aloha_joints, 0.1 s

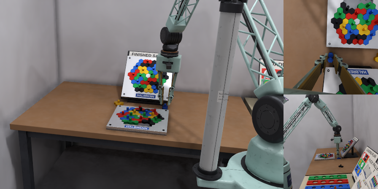R joints -29 38 108 0 34 -145, 671 360 54, 0 0 -100, 11 99 0, 26. Torso joints 94. Base. Camera -825 350 609, 94 9 -34, 11 -99 5
[-0.510, 0.661, 1.884, 0.005, 0.598, -2.524, 0.15, 0.094, 0.000, 0.000, 0.000]

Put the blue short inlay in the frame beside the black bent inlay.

[-0.509, 0.675, 1.889, 0.004, 0.578, -2.524, 0.15, 0.094, 0.000, 0.000, 0.000]
